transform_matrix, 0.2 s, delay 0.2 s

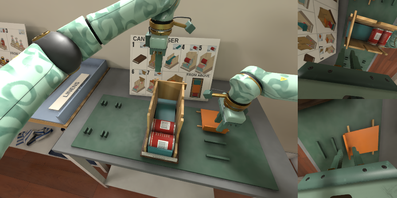R 489 -197 71, 0 0 -100, 100 1 0, 30. L 576 64 244, 1 1 -100, -100 0 -1, 17. Base. Camera 164 16 507, 67 14 -73, 20 -98 0
right matrix: -0.005 1.000 0.001 0.489 1.000 0.005 0.005 -0.197 0.005 0.001 -1.000 0.071; gripper: 0.030
left matrix: 0.001 -1.000 0.011 0.576 -1.000 -0.001 0.006 0.064 -0.006 -0.011 -1.000 0.244; gripper: 0.017
base: 0.000 0.000 0.000

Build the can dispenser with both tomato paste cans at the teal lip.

right matrix: 0.004 1.000 0.008 0.488 1.000 -0.004 0.006 -0.198 0.006 0.008 -1.000 0.041
left matrix: 0.001 -1.000 0.007 0.576 -1.000 -0.001 0.007 0.138 -0.007 -0.007 -1.000 0.267
